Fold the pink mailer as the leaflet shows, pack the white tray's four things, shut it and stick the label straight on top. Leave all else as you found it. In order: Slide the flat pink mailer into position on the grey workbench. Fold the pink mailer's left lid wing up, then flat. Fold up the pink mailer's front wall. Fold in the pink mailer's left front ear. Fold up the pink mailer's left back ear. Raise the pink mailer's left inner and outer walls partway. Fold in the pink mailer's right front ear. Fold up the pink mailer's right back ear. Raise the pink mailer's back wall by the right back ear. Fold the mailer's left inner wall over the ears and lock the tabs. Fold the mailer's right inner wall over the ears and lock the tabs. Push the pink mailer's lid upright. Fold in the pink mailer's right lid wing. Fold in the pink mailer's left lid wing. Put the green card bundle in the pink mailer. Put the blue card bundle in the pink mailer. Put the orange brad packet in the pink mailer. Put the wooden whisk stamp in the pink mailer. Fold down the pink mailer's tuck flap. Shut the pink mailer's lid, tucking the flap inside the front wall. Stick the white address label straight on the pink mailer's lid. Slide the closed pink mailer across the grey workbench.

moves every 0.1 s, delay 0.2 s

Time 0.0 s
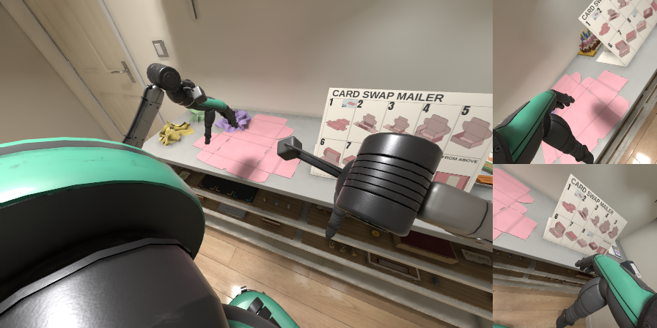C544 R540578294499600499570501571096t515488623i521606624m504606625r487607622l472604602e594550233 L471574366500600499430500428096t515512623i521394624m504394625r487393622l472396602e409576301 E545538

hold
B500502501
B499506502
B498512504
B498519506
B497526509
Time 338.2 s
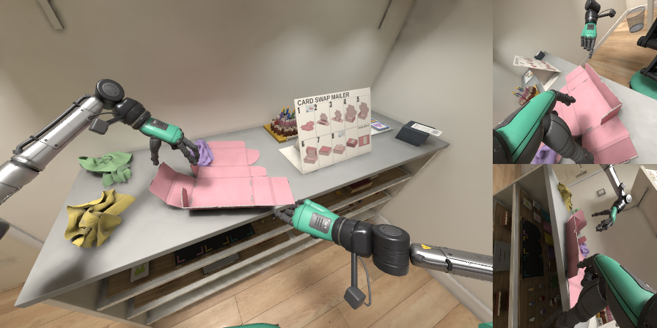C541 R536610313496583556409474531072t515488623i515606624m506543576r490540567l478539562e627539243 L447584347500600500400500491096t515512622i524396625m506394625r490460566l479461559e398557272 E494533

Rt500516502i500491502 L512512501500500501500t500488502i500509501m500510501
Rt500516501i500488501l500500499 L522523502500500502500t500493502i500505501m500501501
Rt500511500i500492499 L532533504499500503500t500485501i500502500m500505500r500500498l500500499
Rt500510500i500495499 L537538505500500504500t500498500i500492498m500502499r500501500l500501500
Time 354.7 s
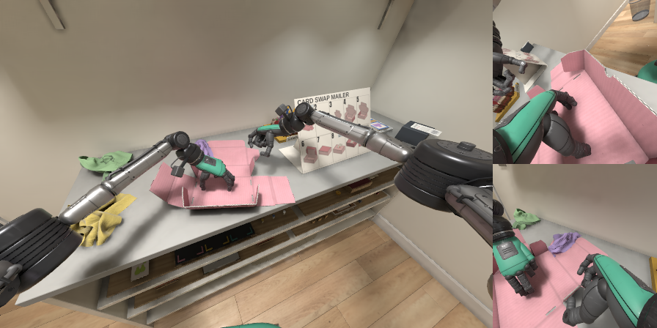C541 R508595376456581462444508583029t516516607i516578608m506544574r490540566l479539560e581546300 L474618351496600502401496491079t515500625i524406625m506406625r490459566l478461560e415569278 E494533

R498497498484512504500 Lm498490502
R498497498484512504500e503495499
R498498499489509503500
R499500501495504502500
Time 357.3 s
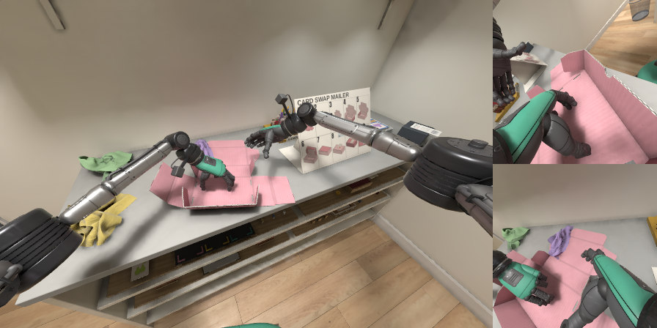C541 R506593372440564452463530588096t516464606i521630607m504630608r488631605l469624584e583546300 L474618351496600502401496491079t515500625i524406625m506406625r490459566l478461560e415569278 E494533

R501532501
R501527497
R501518492
R501507487500501500500e518497493
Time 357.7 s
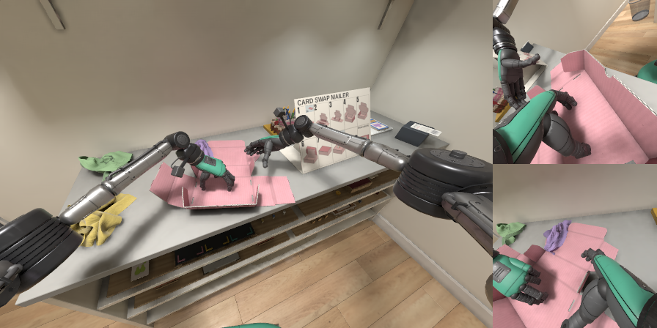C541 R506605372440564452462531587096t515464606i521630607m504630608r488631605l469625584e581552299 L474618351496600502401496491079t515500625i524406625m506406625r490459566l478461560e415569278 E494533

R501499484501502500500
R500493483503504500500
R499491482505505500500r500499501
R497491480505505500500r501497502
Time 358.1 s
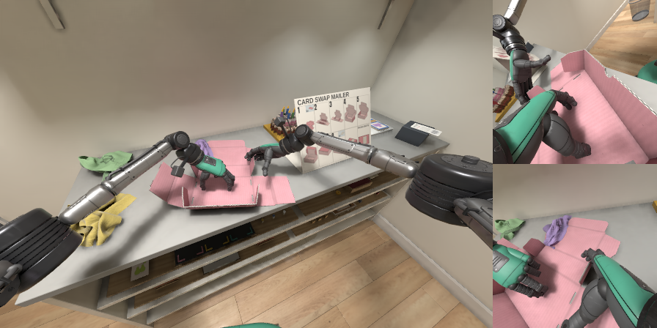C541 R507607365439565454464529589096t515464606i521630607m504631608r487633603l469625584e590550295 L474618351496600502401496491079t515500625i524406625m506406625r490459566l478461560e414569278 E494533

R497494479505505501500r502496502
R497496478505505501500m499497501r503493504
R498499480503504501500r503491506
R498501487501502500500m499497502r503489508
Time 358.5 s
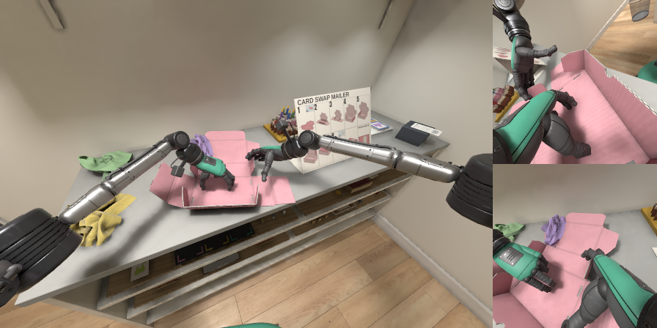C541 R506603358435568466472521594096t515464606i521630607m505632607r486638599l469625584e600545289 L474618351496600501400496491079t515500625i524406625m507407625r490459566l478461560e415569278 E494533

Rr502487509
Rm498498501r501486510
Rr501485511
Rm497499500r501483511
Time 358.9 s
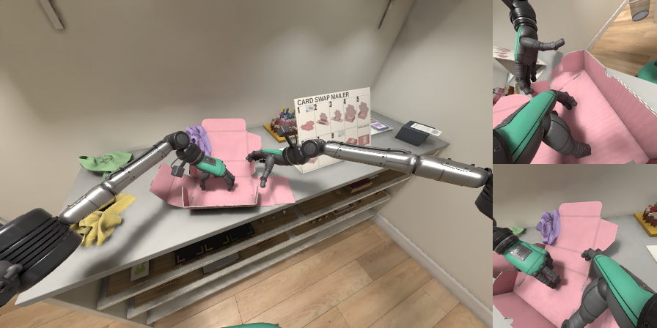C541 R506602354434569471475517595096t515464606i521630607m506630609r488638599l469625584e603544288 L474618351496600502401496491079t515500625i524406625m507407625r490459566l478461560e414569278 E494533

Rr501482512
R499505498m496500500r501481512
Rr501480512
Rm496501499r501479513
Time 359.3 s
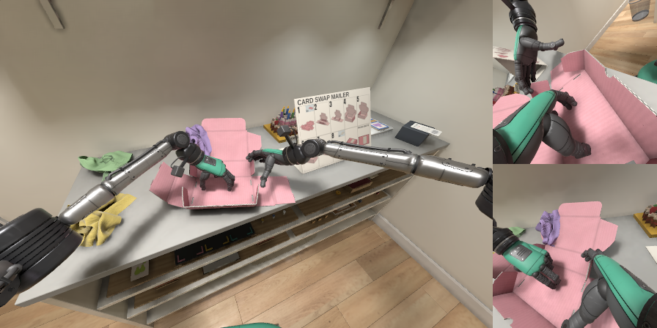C541 R506602354434569471475516595096t515464606i521630607m505629609r488637600l469625584e603544287 L474618351496600502401496491079t515500625i524406625m506407625r490459566l478461560e414569278 E494533

Rm496502499r501478513
Rm496502498r501477513
Rm496503498r501477513
Rr501476513 Lm498489502
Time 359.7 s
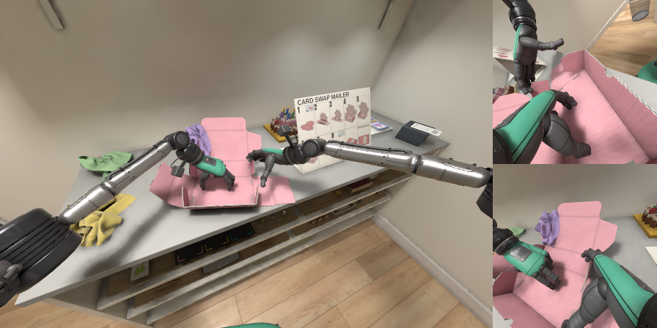C541 R506601354434569472475516596096t515464606i521630607m504628609r487635602l469625584e603544287 L474618351496600502401496491079t515500625i524406625m506407625r490459566l478461560e414569278 E494533

Rm496503498r501475512
Rm496503498r501475512
Rm496503498
Rm496503498r501476512
